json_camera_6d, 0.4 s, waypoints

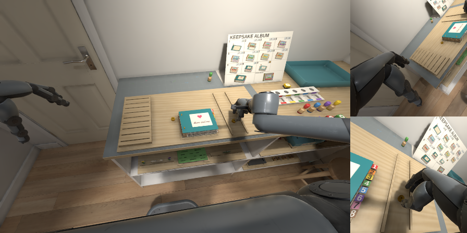R 309 -5 655, 1 62 78, 22 -76 61, 32, tips 17 22 124, 26 71 124, 6 71 124, -13 40 67. L -336 3 334, -1 62 79, -21 77 -60, 96, tips 17 13 122, 29 -106 123, 6 -107 125, -18 -107 121. Base. Head -8 52. Camera 572, 0 -62 -79
{"right": {"position": [0.309, -0.005, 0.655], "rotation": [-0.976, -0.164, 0.142, 0.216, -0.765, 0.607], "gripper": 0.032, "thumb": [0.017, 0.022, 0.124], "index": [0.026, 0.071, 0.124], "middle": [0.006, 0.071, 0.124], "ring": [-0.013, 0.040, 0.067]}, "left": {"position": [-0.336, 0.003, 0.334], "rotation": [0.977, 0.169, -0.126, -0.211, 0.768, -0.605], "gripper": 0.096, "thumb": [0.017, 0.013, 0.122], "index": [0.029, -0.106, 0.123], "middle": [0.006, -0.107, 0.125], "ring": [-0.018, -0.107, 0.121]}, "base": [0.000, 0.000, 0.000], "head": [-0.139, 0.906]}

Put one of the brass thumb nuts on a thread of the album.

{"right": {"position": [0.308, 0.018, 0.677], "rotation": [-0.976, -0.165, 0.143, 0.218, -0.764, 0.607], "gripper": 0.032, "thumb": [0.017, 0.023, 0.124], "index": [0.026, 0.071, 0.124], "middle": [0.006, 0.071, 0.124], "ring": [-0.013, 0.040, 0.066]}, "left": {"position": [-0.336, 0.003, 0.334], "rotation": [0.977, 0.169, -0.126, -0.211, 0.768, -0.605], "gripper": 0.096, "thumb": [0.017, 0.013, 0.122], "index": [0.029, -0.106, 0.123], "middle": [0.006, -0.107, 0.125], "ring": [-0.018, -0.107, 0.121]}, "base": [0.000, 0.000, 0.000], "head": [-0.139, 0.906]}
